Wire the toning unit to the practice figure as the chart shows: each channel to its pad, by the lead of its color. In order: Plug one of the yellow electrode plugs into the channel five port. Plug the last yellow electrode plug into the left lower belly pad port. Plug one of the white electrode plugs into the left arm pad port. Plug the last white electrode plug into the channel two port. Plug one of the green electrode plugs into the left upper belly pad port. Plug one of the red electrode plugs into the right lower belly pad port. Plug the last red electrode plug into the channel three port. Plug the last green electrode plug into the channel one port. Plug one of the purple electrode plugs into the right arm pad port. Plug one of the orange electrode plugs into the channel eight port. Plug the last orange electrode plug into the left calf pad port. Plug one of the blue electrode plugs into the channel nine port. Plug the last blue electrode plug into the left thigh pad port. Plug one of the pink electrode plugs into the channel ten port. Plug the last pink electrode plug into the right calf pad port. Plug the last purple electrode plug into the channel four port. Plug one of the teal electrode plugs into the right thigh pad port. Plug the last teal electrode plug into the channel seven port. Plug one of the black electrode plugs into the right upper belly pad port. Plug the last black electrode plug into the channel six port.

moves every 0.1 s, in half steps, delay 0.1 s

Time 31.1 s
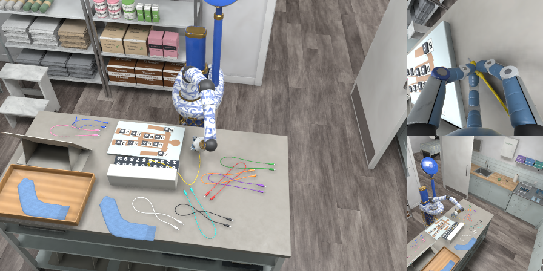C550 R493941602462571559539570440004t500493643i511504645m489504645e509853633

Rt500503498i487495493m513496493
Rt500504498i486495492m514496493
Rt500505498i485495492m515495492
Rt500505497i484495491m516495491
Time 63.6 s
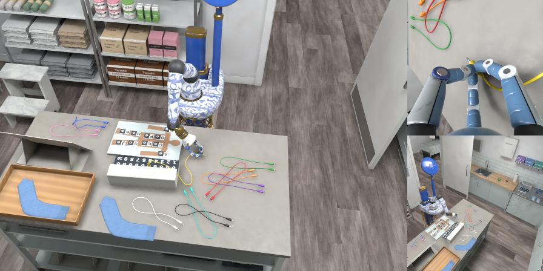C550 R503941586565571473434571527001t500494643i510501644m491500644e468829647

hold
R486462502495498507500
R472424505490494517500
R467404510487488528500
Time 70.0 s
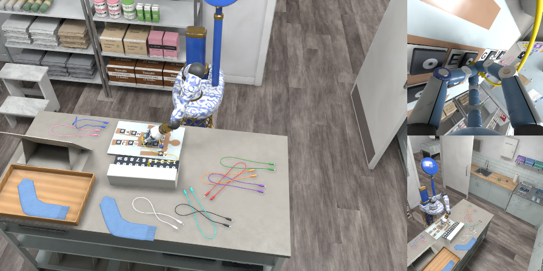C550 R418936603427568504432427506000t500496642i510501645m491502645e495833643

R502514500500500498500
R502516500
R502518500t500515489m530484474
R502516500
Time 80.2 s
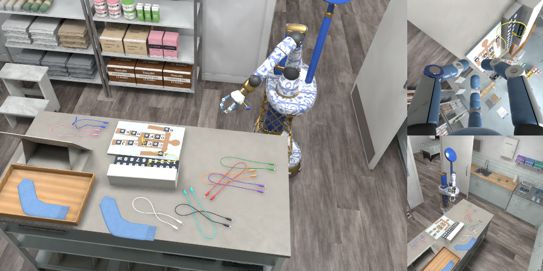C550 R537896633434569470436428474024t500480647i518510647m482510647e634810693

E629500
E644500
E649500
E643500
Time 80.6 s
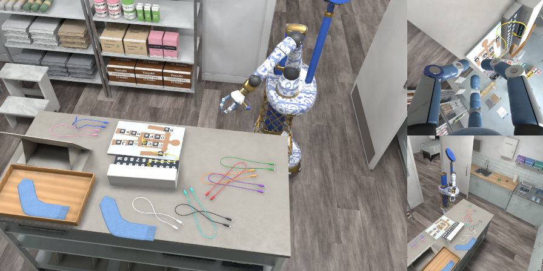C550 R537896633434569470436428474024t500480647i518510647m482510647e633810693

E627500
E602500
E569500
hold
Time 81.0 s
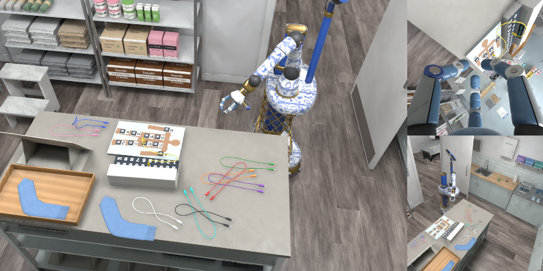C550 R537896633434569470436428474024t500480647i518510647m482510647e633810693

hold
hold
hold
hold
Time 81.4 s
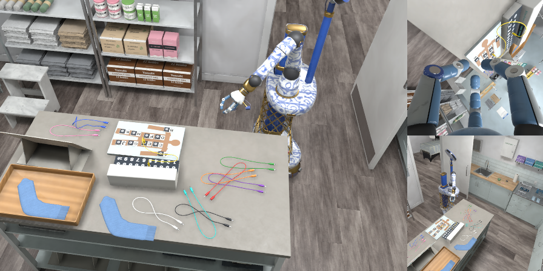C550 R537896633434569470436428474024t500480647i518510647m482510647e633810693

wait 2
E495500
E477500
E448500
E416500
E387500
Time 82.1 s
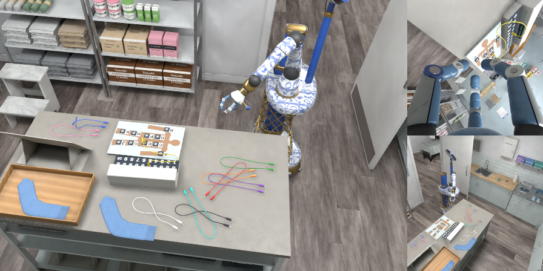C550 R537896633434569470436428474024t500480647i518510647m482510647e633810693

E365500
E353500
E352500
E361500
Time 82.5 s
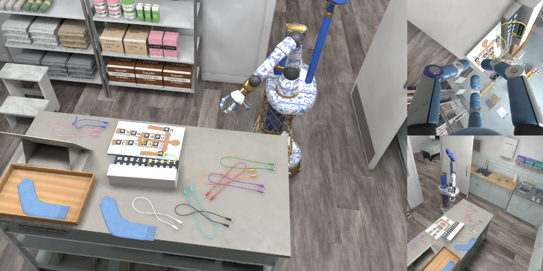C550 R537896633434569470436428474024t500480647i518510647m482510647e633810693

E380500
E407500
E441500
hold
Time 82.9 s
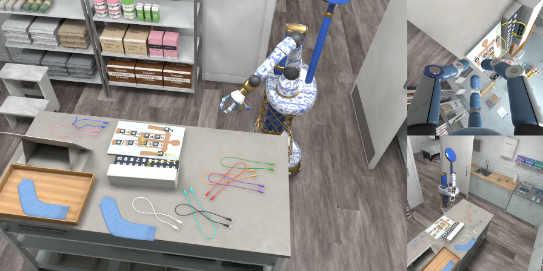C550 R537896633434569470436428474024t500480647i518510647m482510647e633810693

hold
hold
hold
hold
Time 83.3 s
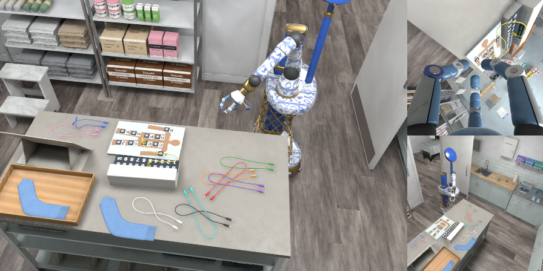C550 R537896633434569470436428474024t500480647i518510647m482510647e633810693

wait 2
B500502498
B500505494
B500509489
B500513483
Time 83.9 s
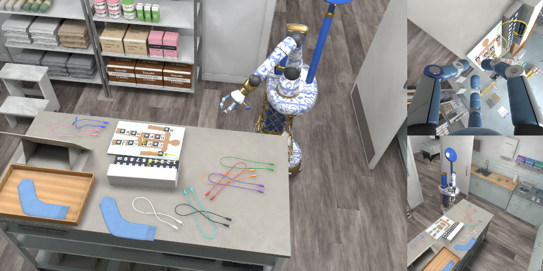C550 R537896635434569471435428476024t500480647i518510647m482510647e635810693

B500517477
B500521472
B500524467
B500528462
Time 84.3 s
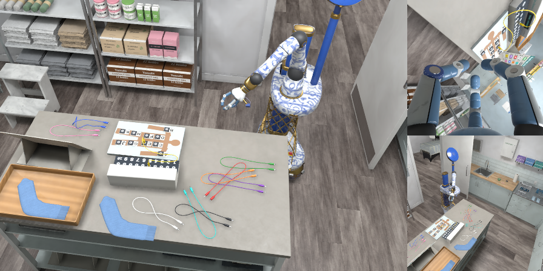C550 R538896643431569477434428481024t500480647i518510647m482510647e641810693

B500532458
B500536453
B501539449
B501542445
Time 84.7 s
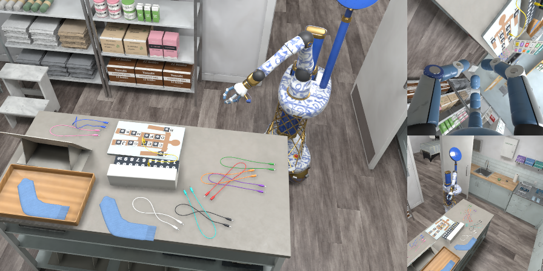C550 R542896658429569487432428491024t500480647i518510647m482510647e650810693

B501545441
B501547438
B501549435
B502551432
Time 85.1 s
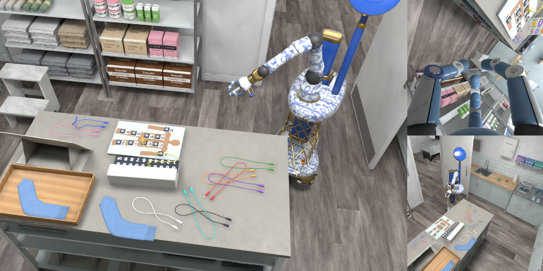C550 R550896676428569501431428504024t500480647i518510647m482510647e663810690

B502553430
B502554429
B502555427
B502556426
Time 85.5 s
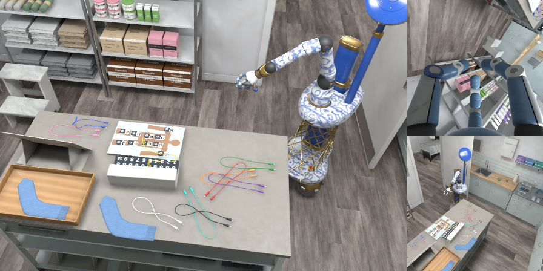C550 R564896695430569517434428519024t500480647i518510647m482510647e677810683

B502557426
B502557425
B502556426
B502556426
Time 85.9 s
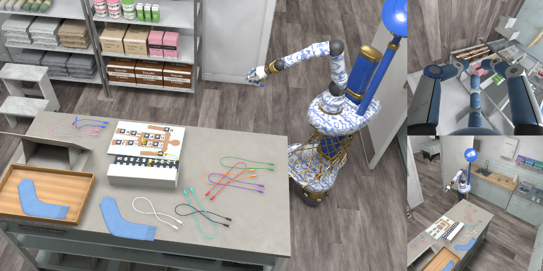C550 R582896711435569533440428534024t500480647i518510647m482510647e690810673

B502555427
B502554429
B502552431
B502551433
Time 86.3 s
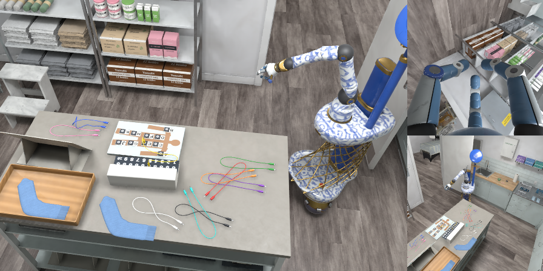C550 R603896721444569546449428546024t500480647i518510647m482510647e699810661

B502549436
B501546439
B501544442
B501541446
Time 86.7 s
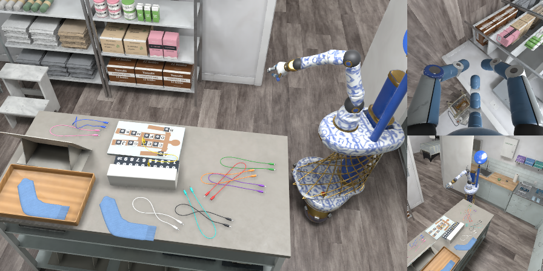C550 R622896727454569556459428555024t500480647i518510647m482510647e705810649

B501538449
B501535454
B500532458
B500528463
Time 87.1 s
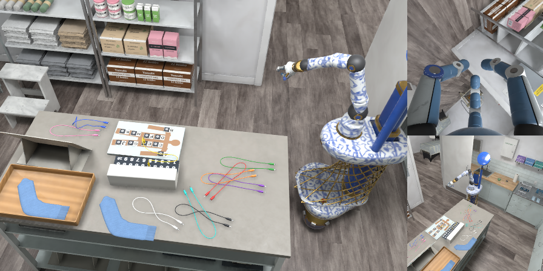C550 R637896728463569562467428561024t500480647i518510647m482510647e708810639

B500524468
B500520474
B500516479
B500512484
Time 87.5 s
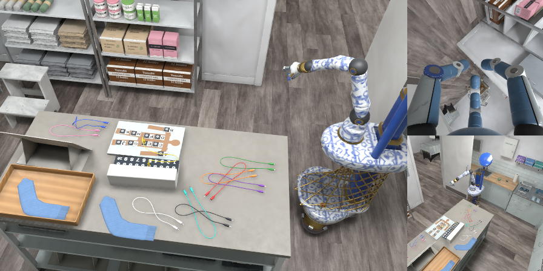C550 R646896728468569565473428563024t500480647i518510647m482510647e708810634

B500508490
B500504495
B500502499
B500504500
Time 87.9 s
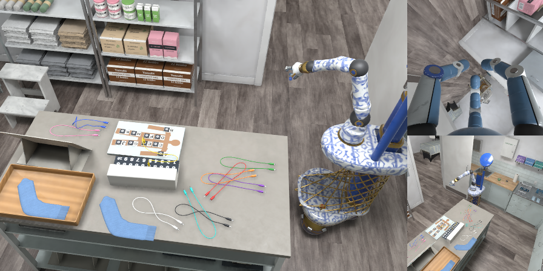C550 R648896728469569566474428564024t500480647i518510647m482510647e709810632

B500507500
B500511500
B500515500
B500519500
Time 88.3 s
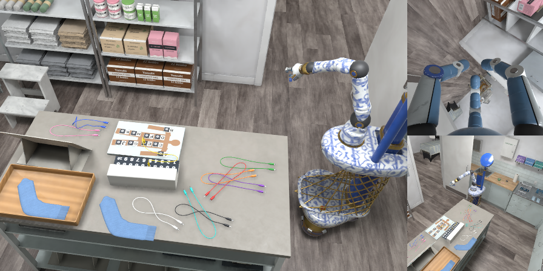C550 R647896723469569566474428564024t500480647i518510647m482510647e708810627

B500522500
B500526500
B500529500
B500532500
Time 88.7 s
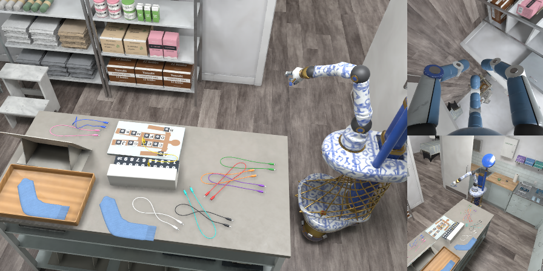C550 R646896712469569566474428564024t500480647i518510647m482510647e707810616

B500535500
B500538500
B500542500
B500544500
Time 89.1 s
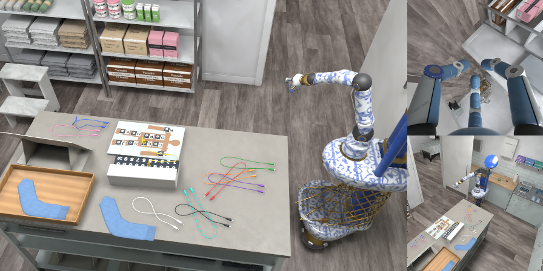C550 R644896695469569566474428564024t500480647i518510647m482510647e705810599

B500546500
B500548500
B500551500
B500552500
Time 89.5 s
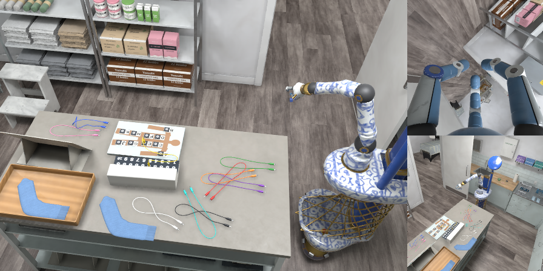C550 R642896673469569566474428564024t500480647i518510647m482510647e703810578

B500553500
B500555500
B500557500
B499558500
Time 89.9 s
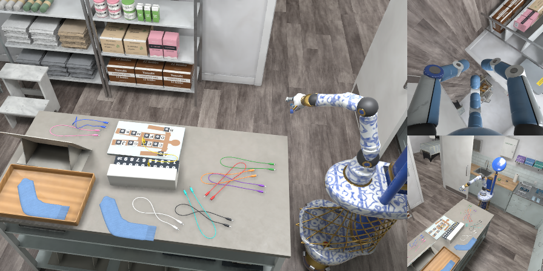C550 R639896649469569566474428564024t500480647i518510647m482510647e700810553

B500558500
B500558500
B500558500
B500558500
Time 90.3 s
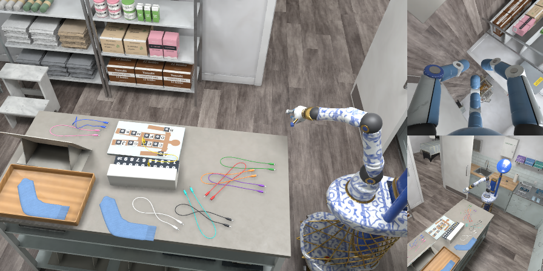C550 R637896623469569566474428564024t500480647i518510647m482510647e698811527

B500558500
B500557500
B500557500
B500556500
